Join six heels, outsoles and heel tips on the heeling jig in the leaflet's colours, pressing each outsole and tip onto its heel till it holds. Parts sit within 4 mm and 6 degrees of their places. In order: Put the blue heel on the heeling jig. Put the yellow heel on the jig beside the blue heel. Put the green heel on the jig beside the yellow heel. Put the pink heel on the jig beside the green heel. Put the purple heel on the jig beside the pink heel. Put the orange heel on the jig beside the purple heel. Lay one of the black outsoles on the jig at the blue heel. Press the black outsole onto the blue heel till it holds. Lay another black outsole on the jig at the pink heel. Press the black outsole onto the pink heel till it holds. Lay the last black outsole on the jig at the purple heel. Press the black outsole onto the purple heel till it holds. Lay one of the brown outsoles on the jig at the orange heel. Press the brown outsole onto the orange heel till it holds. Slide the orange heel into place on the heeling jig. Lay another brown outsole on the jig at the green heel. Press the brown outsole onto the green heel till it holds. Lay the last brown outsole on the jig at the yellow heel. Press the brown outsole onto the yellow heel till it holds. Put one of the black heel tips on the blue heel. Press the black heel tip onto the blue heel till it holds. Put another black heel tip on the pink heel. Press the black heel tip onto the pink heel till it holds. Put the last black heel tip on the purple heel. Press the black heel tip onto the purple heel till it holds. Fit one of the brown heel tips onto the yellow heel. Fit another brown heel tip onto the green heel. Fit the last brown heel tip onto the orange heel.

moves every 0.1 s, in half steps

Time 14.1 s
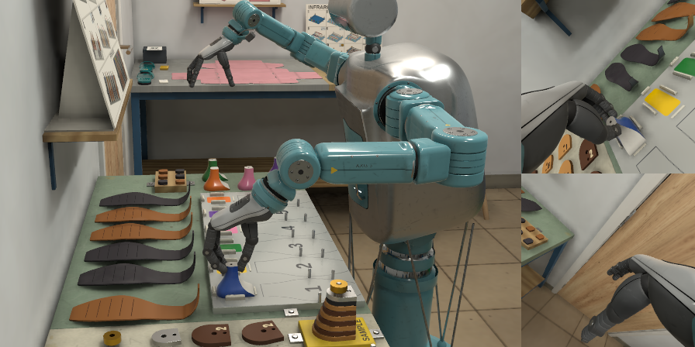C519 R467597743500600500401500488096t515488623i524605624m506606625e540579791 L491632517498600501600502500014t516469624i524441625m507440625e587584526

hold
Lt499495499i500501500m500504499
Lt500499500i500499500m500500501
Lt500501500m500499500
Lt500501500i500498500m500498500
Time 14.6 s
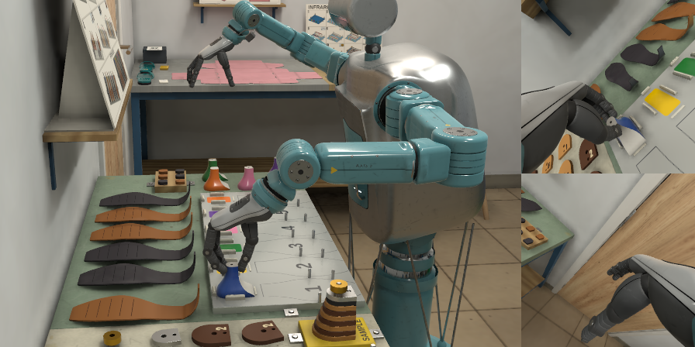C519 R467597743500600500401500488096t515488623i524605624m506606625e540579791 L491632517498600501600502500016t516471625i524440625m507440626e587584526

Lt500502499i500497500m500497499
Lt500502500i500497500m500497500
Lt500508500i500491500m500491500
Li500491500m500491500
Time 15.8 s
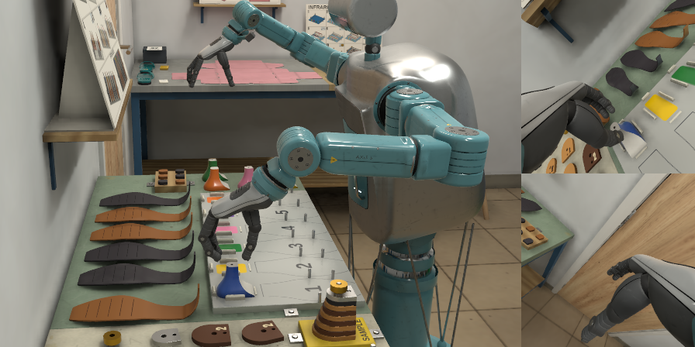C519 R467597743500600500401500488096t515488623i524605624m506606625e540579791 L491626520498600501600502497035t515478625i524429625m507428625e587584526

L514466584500522500500
L519484605500526500500
L521496615500530500500
L523500619502530499500
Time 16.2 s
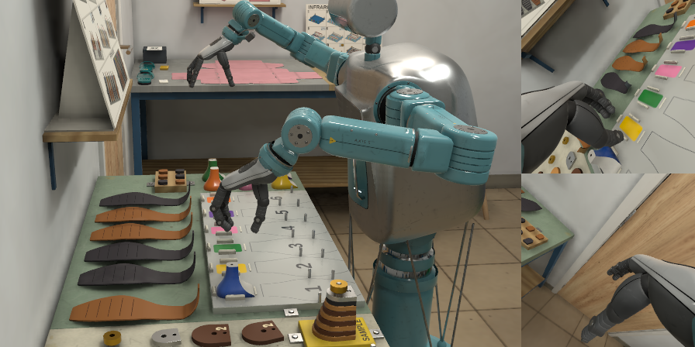C519 R467597743500600500401500488096t515488623i524605624m506606625e540579791 L495623543498600501597502477035t515478625i524429625m507428625e590583526

L523500619502530499500
L522500617500530500500
L520500618500530500500
L520500618502532499500
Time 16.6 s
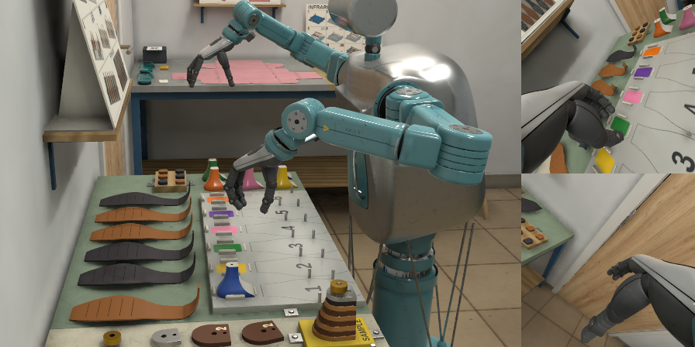C519 R467597743500600500401500488096t515488623i524605624m506606625e540579791 L500623568498600501590502457035t515478625i524429625m507428625e588583526

L521502620501532497500
L523502619501530497500
L520500618500530500500e433496500
L519500616500530500500e424494505
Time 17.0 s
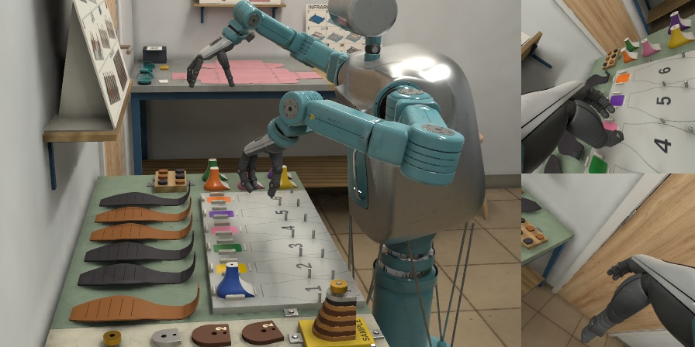C519 R467597743500600500401500488096t515488623i524605624m506606625e540579791 L504623593499600501578501437035t515478625i524429625m507428625e576583526

L514498615500530500500
L506500614502530499500
L504500618502530499500
L509500619502530499500
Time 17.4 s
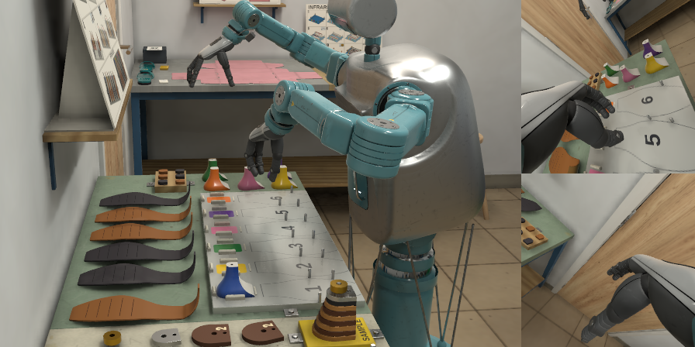C519 R467597743500600500401500488096t515488623i524605624m506606625e540579791 L506623618500600501562500422035t515478625i524429625m507428625e553582531

L519500621500530500500
L531500621500530500500
L537500620500530500500e399488582
L536500618503530501500e410488592
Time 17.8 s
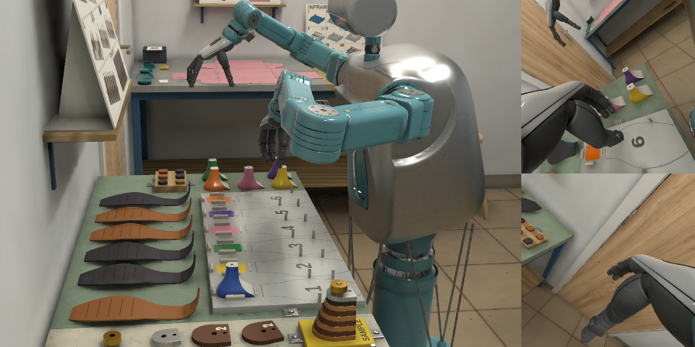C519 R467597743500600500401500488096t515488623i524605624m506606625e540579791 L513623644500600500543500410035t515478625i524429625m507428625e529580547

L531502614503530501500
L525506610500530500500
L517514589500524500500
L512526556502514499500
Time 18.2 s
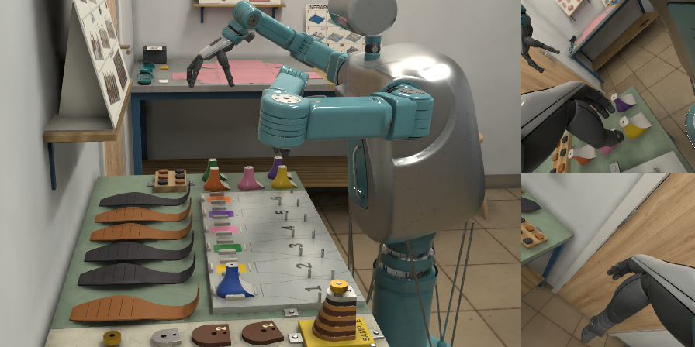C519 R467597743500600500401500488096t515488623i524605624m506606625e540579791 L517625665500600499526499403035t515478625i524429625m507428625e514580568

L505526525503506501500
hold
hold
L500500500500500500500
hold
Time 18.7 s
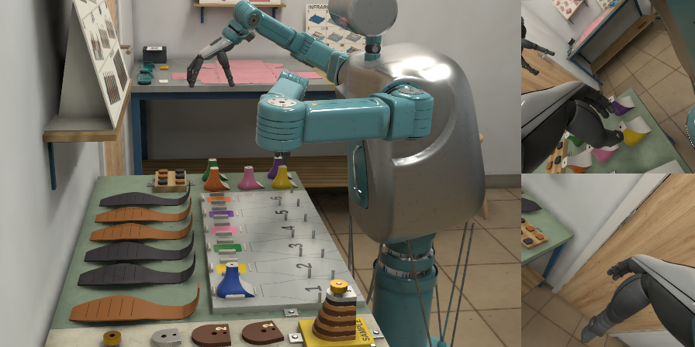C519 R467597743500600500401500488096t515488623i524605624m506606625e540579791 L518628667500600500524500403035t515478625i524429625m507428625e512583571

hold
L501510497
L501522497500502500500
L499532498
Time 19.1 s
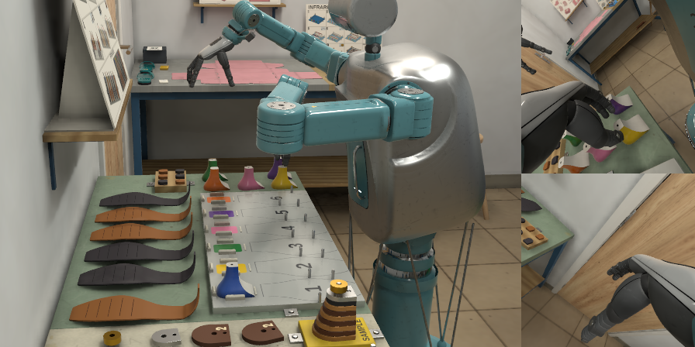C519 R467597743500600500401500488096t515488623i524605624m506606625e540579791 L518631666500600500523500403035t515478625i524429625m507428625e512584570

L499534498
L500528500
L502522499
hold
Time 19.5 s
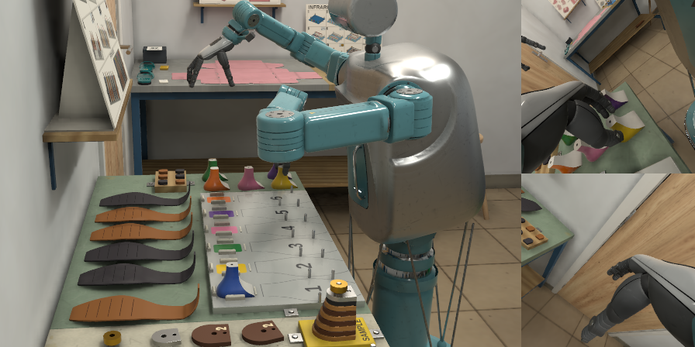C519 R467597743500600500401500488096t515488623i524605624m506606625e540579791 L518636666500600500523500403035t515478625i524429625m507428625e513588570

hold
L500500500
hold
Lt500495500i500502500m500503500
Lt500493500i500504500m500505500
Lt500493500i500504500m500505500
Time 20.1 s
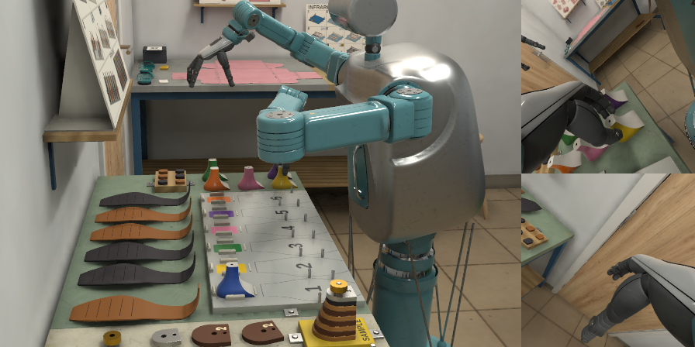C519 R467597743500600500401500488096t515488623i524605624m506606625e540579791 L518636666500600500523500403027t515473625i524431625m507432625e513589570

Lt500494500i500504500m500505500
Lt500495500i500504500m500505500
Lt500495500i500504500m500505500
Lt500495500i500505500m500505500
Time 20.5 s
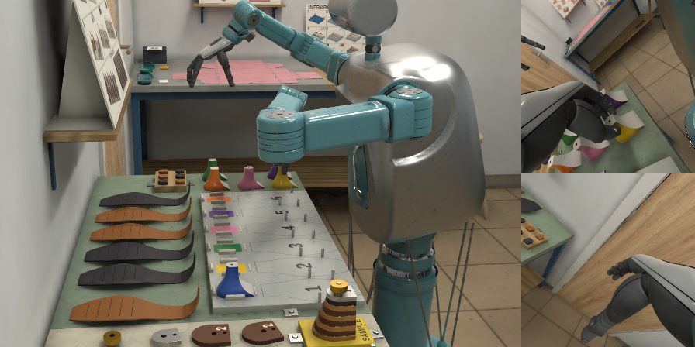C519 R467597743500600500401500488096t515488623i524605624m506606625e540579791 L518636666500600500523500403017t515468625i524436625m507437626e513589570

Lt500499500i500505500m500501500
Lt500498499i500501500m499501499
Lt500493498m499503499
Lt501489497i499502499m499505498
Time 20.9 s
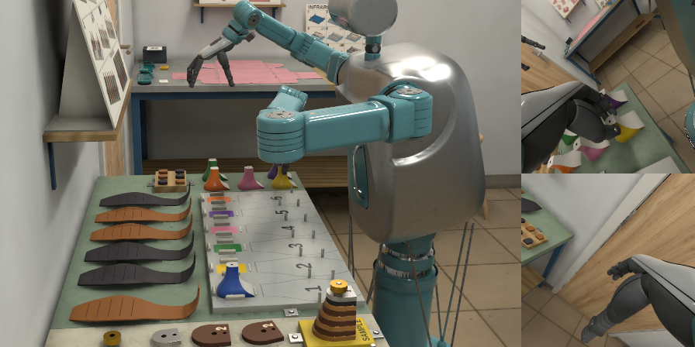C519 R467597743500600500401500488096t515488623i524605624m506606625e540579791 L518636666500600500523500403015t515467625i524437626m506437626e513589570

Lt501487496i499504498m500506498
L500498500i499505498
L500482500
L500462500e498466501
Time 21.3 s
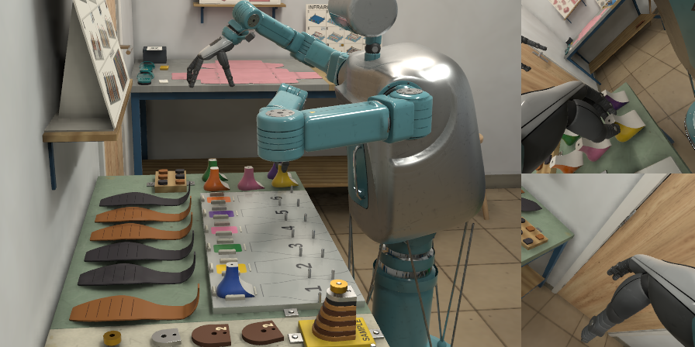C519 R467597743500600500401500488096t515488623i524605624m506606625e540579791 L518634666500600500523500403014t515466624i524437625m506437626e513588570

L500442500m500507498
L498432497
L493432476
L489442449500502500500
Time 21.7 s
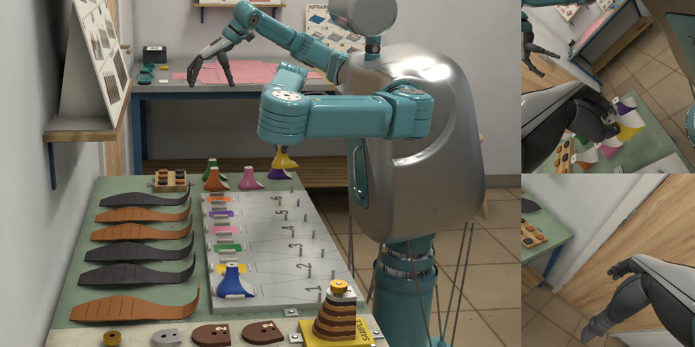C519 R467597743500600500401500488096t515488623i524605624m506606625e540579791 L517620663500600500523500403014t515466624i524437625m507438626e514579568

L481466416
L475488394500502500500
L473500386499502498500
L472502384499504498500
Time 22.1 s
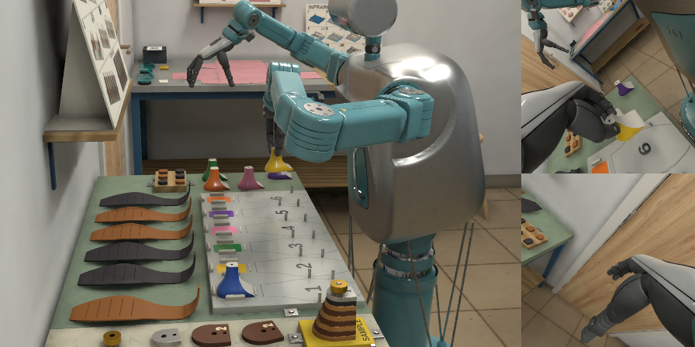C519 R467597743500600500401500488096t515488623i524605624m506606625e540579791 L512617641500600500521500402014t515466624i524437625m507438626e527580549

L472500384e587514424
L473500382498504501500e589508434
L471500383
L472502384497502499500
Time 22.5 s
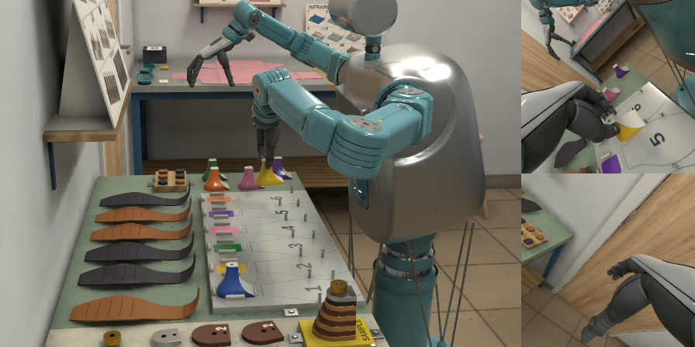C519 R467597743500600500401500488096t515488623i524605624m506606625e540579791 L506617616499600501519501402014t515466624i524437625m507438626e546583535

L472502384499502498500
L472502384499504498500
L474502383
L473502382497502499500
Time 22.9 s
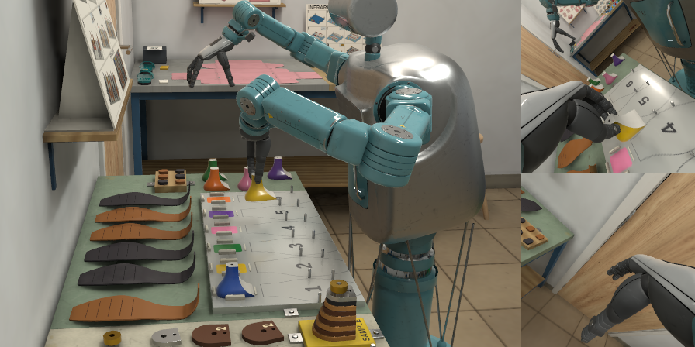C519 R467597743500600500401500488096t515488623i524605624m506606625e540579791 L501617591500600501517501401014t515466624i524437625m507438626e559585529

L471500383498502501500
L472500384497504499500e516494495
L472502384
L472500384497502499500t500490497m499507496
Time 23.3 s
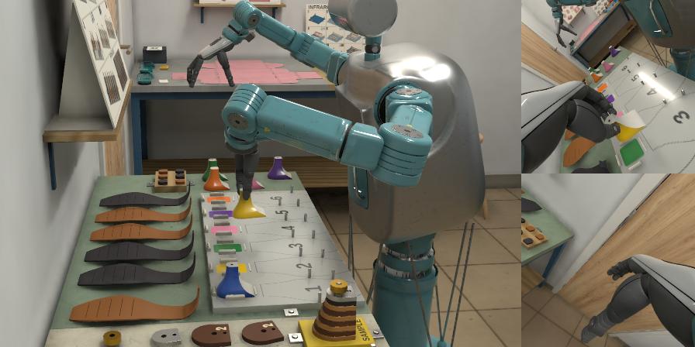C519 R467597743500600500401500488096t515488623i524605624m506606625e540579791 L495617566500600501515501401014t515466624i524437625m507438626e563584528

L472502384497502499500
L471506387497504499500
L476522403
L481538423497502499500
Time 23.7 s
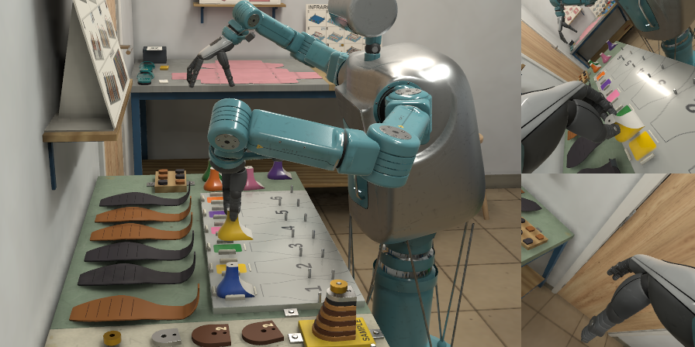C519 R467597743500600500401500488096t515488623i524605624m506606625e540579791 L490620544500600501513501401013t515466624i524437625m506438625e558585530

L488546456
L494542482
L496526498t500491497i499504499m500505498
Lt500493498i499503499
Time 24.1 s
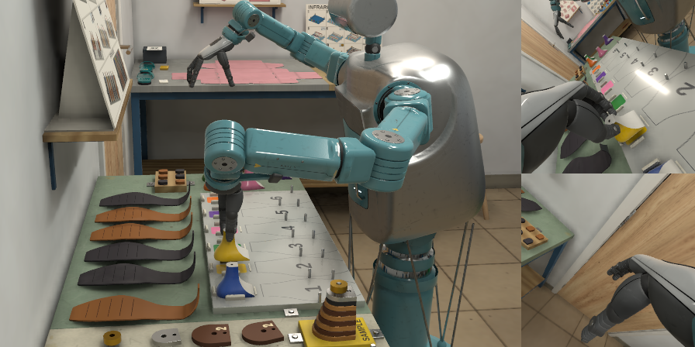C519 R467597743500600500401500488096t515488623i524605624m506606625e540579791 L489627540500600500512500401014t515466624i524437625m506438625e556587530

hold
L500500500
L500502500m500505499
L499510498500496500500
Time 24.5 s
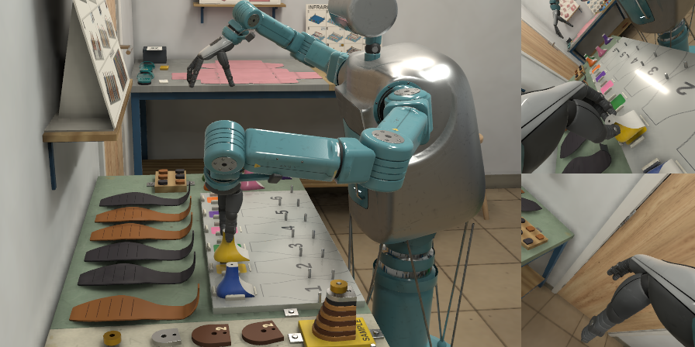C519 R467597743500600500401500488096t515488623i524605624m506606625e540579791 L489627540500600500513500401014t515467624i523437625m506438625e556587530

L499518498501494502500
L499522498e505498497
L499522498502498499500
L500516500
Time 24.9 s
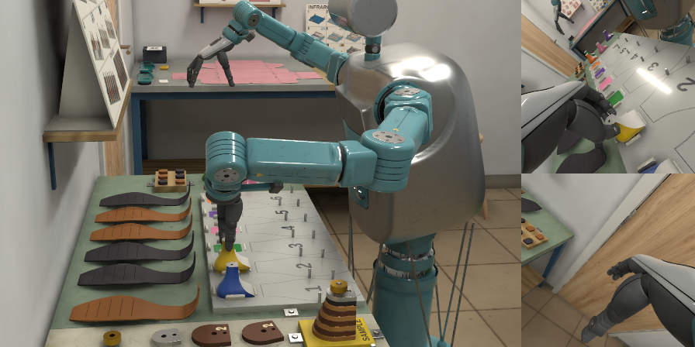C519 R467597743500600500401500488096t515488623i524605624m506606625e540579791 L489632540500600501516501401014t515467624i523437625m506438626e557588530

L500514500
hold
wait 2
Lt500496499i500501500m500503499
Lt499500500i500501500m500501500
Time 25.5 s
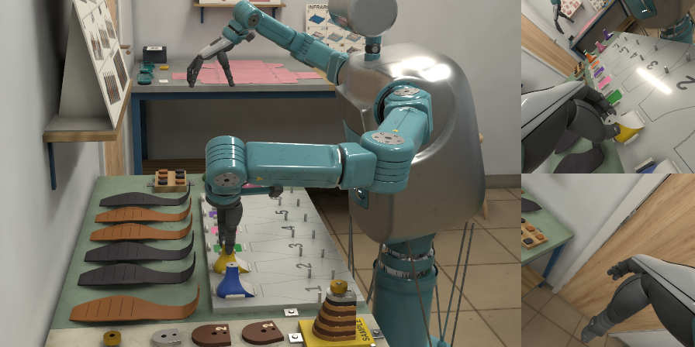C519 R467597743500600500401500488096t515488623i524605624m506606625e540579791 L489633540500600501516501401014t515467624i523437625m506438626e557588530

Lt500501500i500499500m500499500
Lt500501500i500498500m500498500
Lt500502500i500497500m500497500
Lt500503500i500497500m500497500
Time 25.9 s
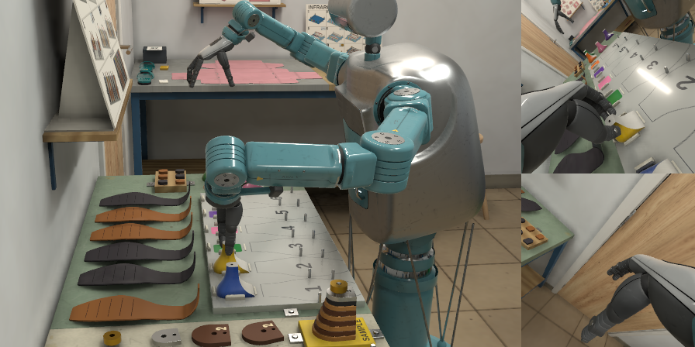C519 R467597743500600500401500488096t515488623i524605624m506606625e540579791 L489633540500600501516501401019t514469625i523435625m506436626e557588530

Lt500509500i500492500m500492500
hold
Lt501506500i500496501
hold
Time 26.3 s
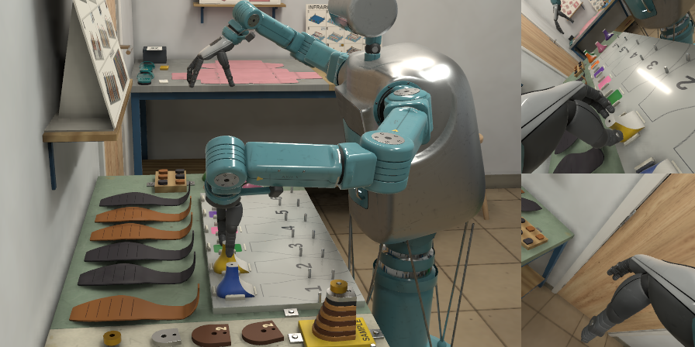C519 R467597743500600500401500488096t515488623i524605624m506606625e540579791 L489633540500600501516501401034t515477625i523428626m506428626e557588530

Li500501500
hold
L500490500
L501472502
L498456520500492500500m500501499
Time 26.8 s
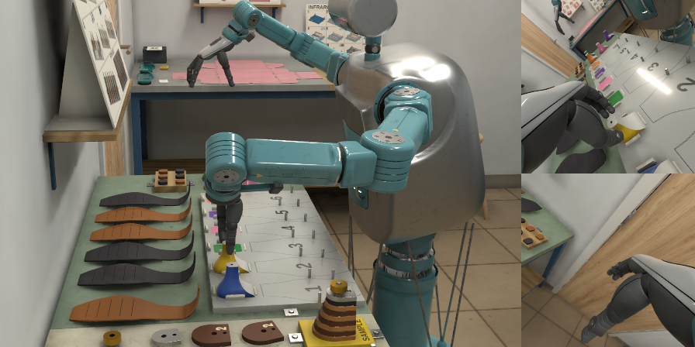C519 R467597743500600500401500488096t515488623i524605624m506606625e540579791 L489630540500600501516501401034t515478625i523429625m506428626e557588530

L493452552500480500500
L489464585500470500500
L488482607500464500500
L487496616500458500500
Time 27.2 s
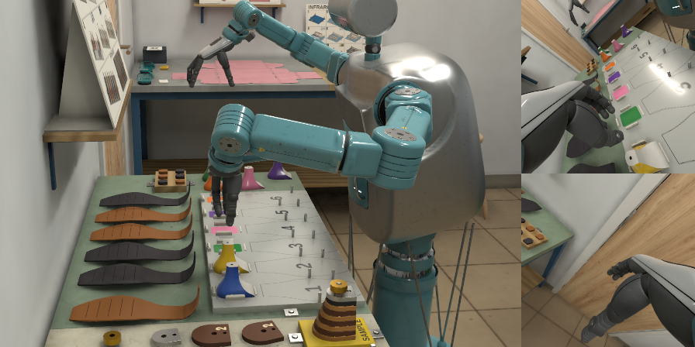C519 R467597743500600500401500488096t515488623i524605624m506606625e540579791 L487623556500600500535500406034t515478625i523429625m506429625e561586529

L484502620501456502500
L485502622501458502500e492494502
L485500622503458501500e476492507
L485500622503456501500e460494514
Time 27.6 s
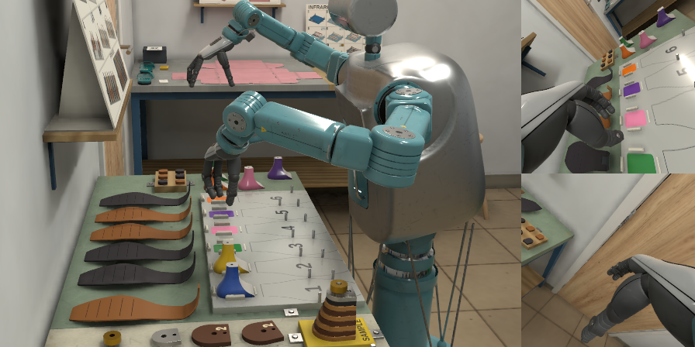C519 R467597743500600500401500488096t515488623i524605624m506606625e540579791 L483623581500600499562499422034t515478625i523429625m506429625e559585529

L485502622503456501500e443496522
L485500622501458502500
L485500622500458500500
L484500620501456502500
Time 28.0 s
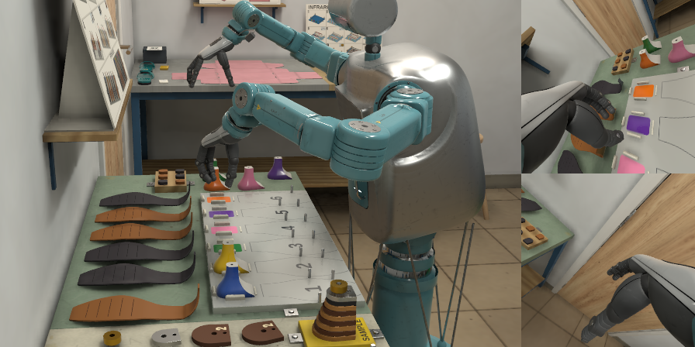C519 R467597743500600500401500488096t515488623i524605624m506606625e540579791 L480623607501600499583499445034t515478625i523429625m506429625e544584536

L486500619501456502500
L486498619503458501500e397486593
L485500622502458499500e399482609
L485500622500456500500e407484626
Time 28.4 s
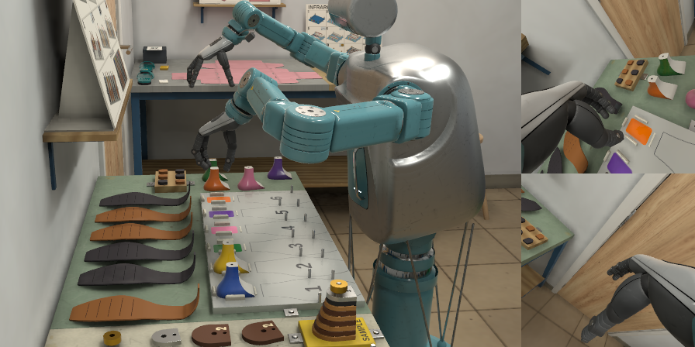C519 R467597743500600500401500488096t515488623i524605624m506606625e540579791 L477623632501600500596499473034t515478625i523429625m506429625e522582555

L486500619501456502500e422488640
L486500619501456502500e438488645
L487500621500458500500
L486502619500458500500
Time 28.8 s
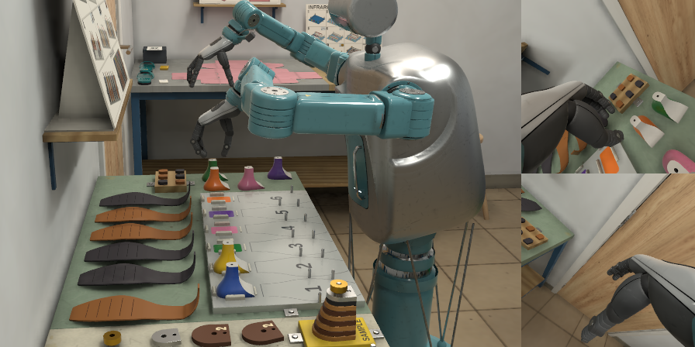C519 R467597743500600500401500488096t515488623i524605624m506606625e540579791 L474623658501600500600499505034t515478625i523429625m506429625e508579586

L489504615501460502500e490484649
L492514593501468502500e503478621
L494526557501480502500
L496526525
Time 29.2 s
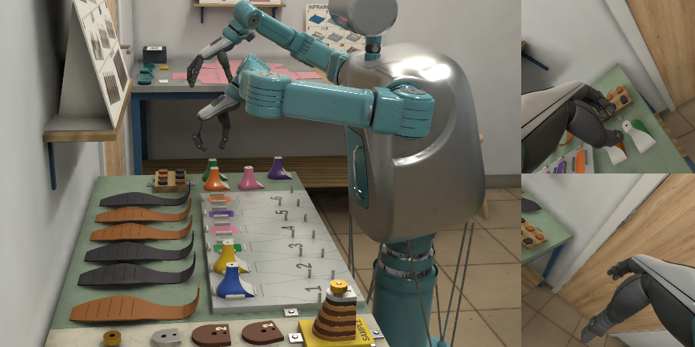C519 R467597743500600500401500488096t515488623i524605624m506606625e540579791 L472626677500600500596500529034t515478625i523429625m506429625e507577611

L498514508500498500500
hold
hold
hold
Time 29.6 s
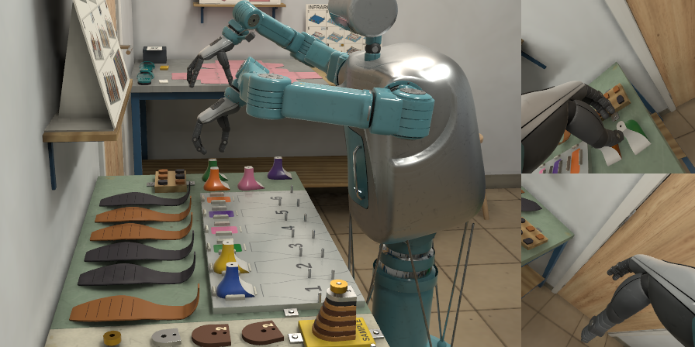C519 R467597743500600500401500488096t515488623i524605624m506606625e540579791 L471628678500600500595500530034t515478625i523429625m506429625e507578613

L500512500
L500524500
L500532500
L500532500
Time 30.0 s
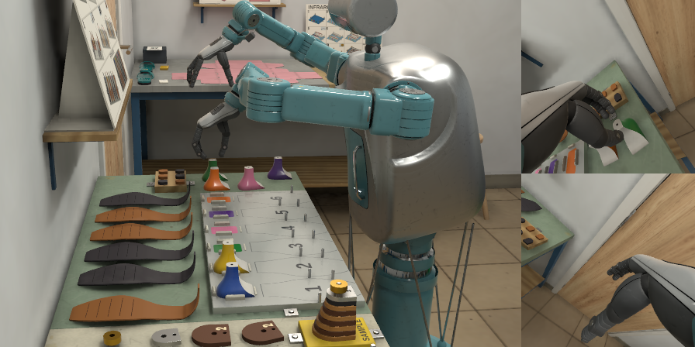C519 R467597743500600500401500488096t515488623i524605624m506606625e540579791 L471632678500600500596500530034t515478625i523429625m506429625e507581613

L503528501
L501520502
L500512500
hold
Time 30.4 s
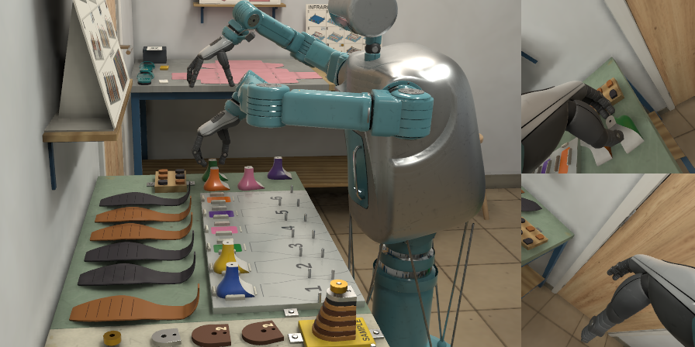C519 R467597743500600500401500488096t515488623i524605624m506606625e540579791 L472636678500600500596500530034t515478625i523429625m506429625e507583613

hold
hold
Lt500494499i500504500m500504500
hold
Lt500494500i500504500m500504500
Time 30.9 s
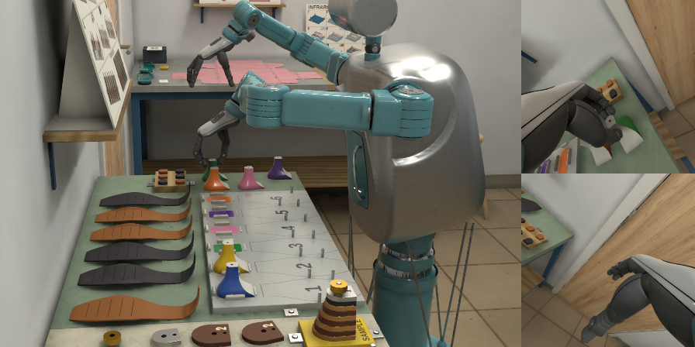C519 R467597743500600500401500488096t515488623i524605624m506606625e540579791 L472636678500600500596500530026t515473624i523432625m506432625e507583613

Li500504500m500504500
Lt500497500i500504500m500504500
Lt500496500i500504500m500504500
Lt500496500i500504500m500504500
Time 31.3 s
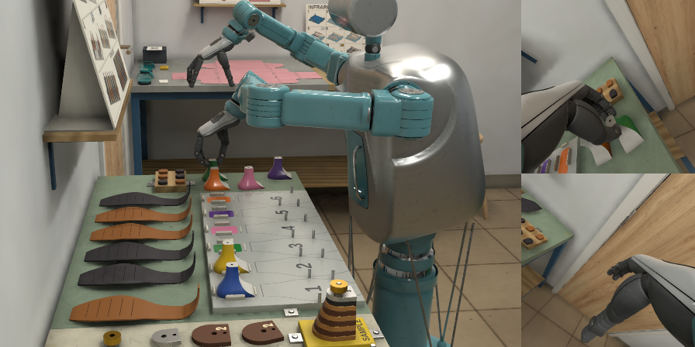C519 R467597743500600500401500488096t515488623i524605624m506606625e540579791 L472636678500600500596500530018t515470624i523437625m506437625e507583613

Lt500496500i500504500m500504500
Lt500501500i500502500m500502500
Lt500496499
Lt500492498i500502499m500502499
Lt501488496i499504498m500503498
L500490500t501489497
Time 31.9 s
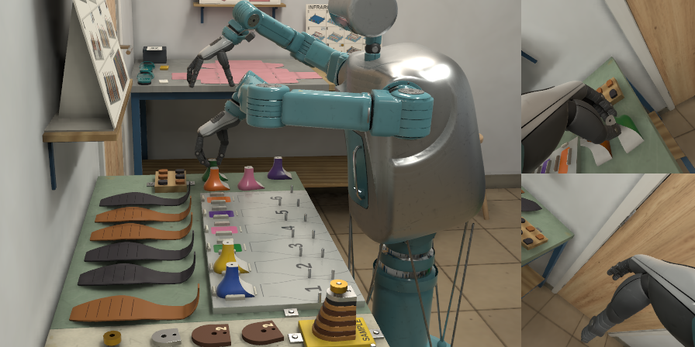C519 R467597743500600500401500488096t515488623i524605624m506606625e540579791 L472636678500600500596500530015t515468624i524438625m507438625e507583613

L500472500i499506498m500505498
L500452500e502468499
L500436500
L502430487
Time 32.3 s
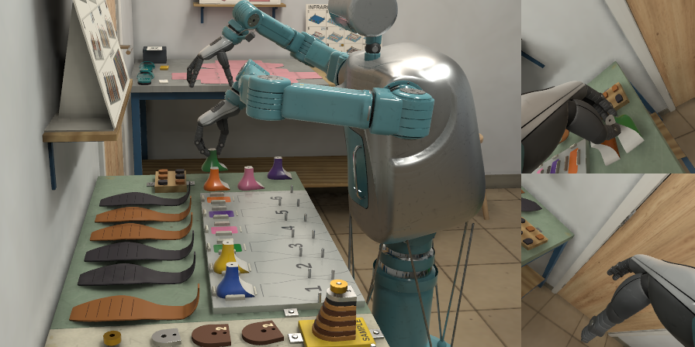C519 R467597743500600500401500488096t515488623i524605624m506606625e540579791 L472627678500600500596500530014t516467624i524438625m507438625e507578613

L504436463e502450460
L506454431500502500500e502448427
L511476403500504500500e502470397
L514494385500506500500e508490382
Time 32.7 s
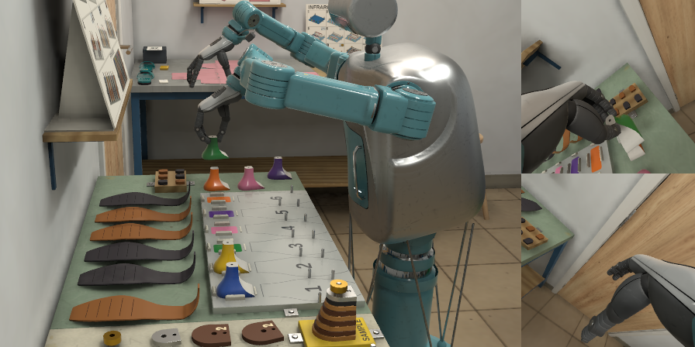C519 R467597743500600500401500488096t515488623i524605624m506606625e540579791 L473617665500600500596500528014t515468624i524439625m507438625e507569599

L514500381500506500500
L514502381499504498500
L514502381499504498500
L514500381499506498500e550506383
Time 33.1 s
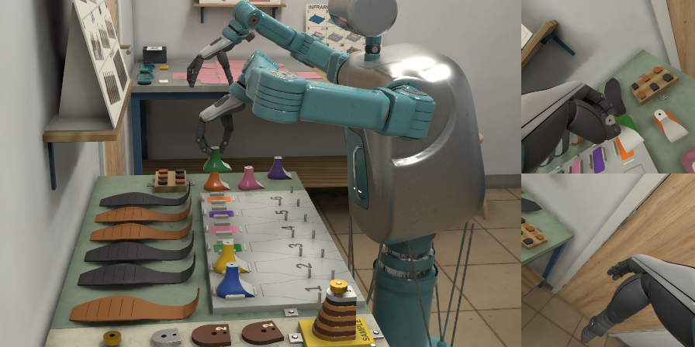C519 R467597743500600500401500488096t515488623i524605624m506606625e540579791 L476617640500600501597500524014t515468624i524439625m507438625e513570573

L515500383499506498500e561506386
L515500383499504498500e571508392
L515502383499504498500e578522399
L514500381500506500500
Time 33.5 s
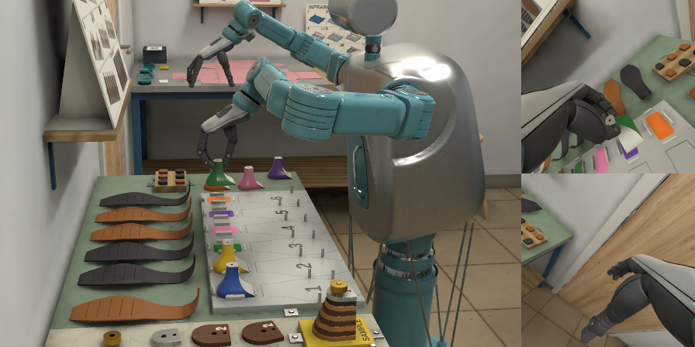C519 R467597743500600500401500488096t515488623i524605624m506606625e540579791 L479617614500600501598500520014t515468624i524439625m507438625e528573549

L514500381500506500500
L513500384
L513500384499504498500
L515500383499506498500
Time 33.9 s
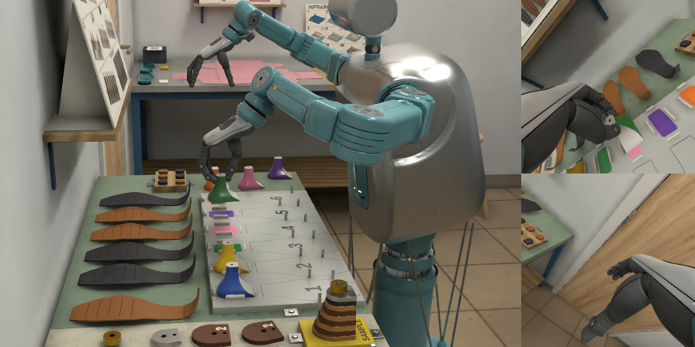C519 R467597743500600500401500488096t515488623i524605624m506606625e540579791 L483618589500600501599500517014t516468624i524439625m507438625e549578533

L514500381
L514510392498504501500
L510530411498504501500
L507542440
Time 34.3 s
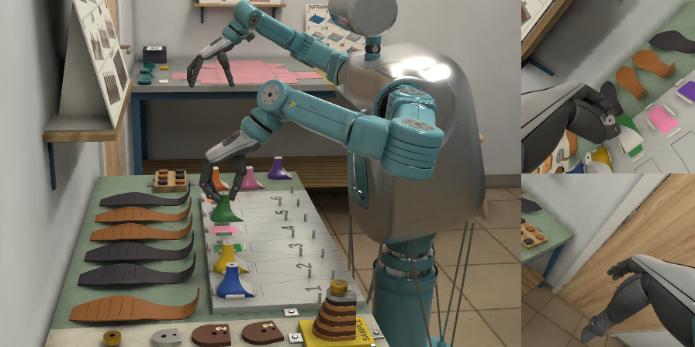C519 R467597743500600500401500488096t515488623i524605624m506606625e540579791 L485620567500600500599500513014t515468624i524439625m507438625e569582527

L503544470
L501532490
L500516500500500500500
hold
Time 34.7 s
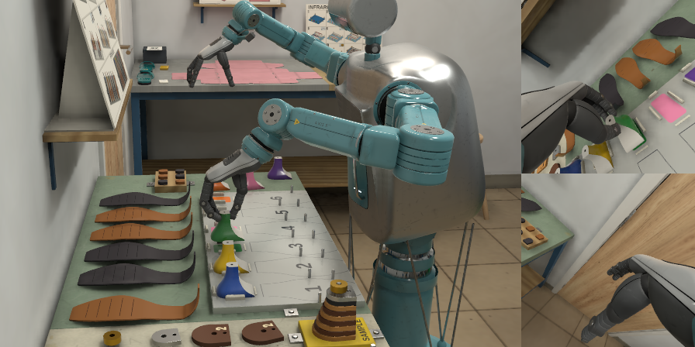C519 R467597743500600500401500488096t515488623i524605624m506606625e540579791 L486627563500600500599500513014t515468624i524439625m507438625e572583526

hold
L500498500
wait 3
L500498500
hold
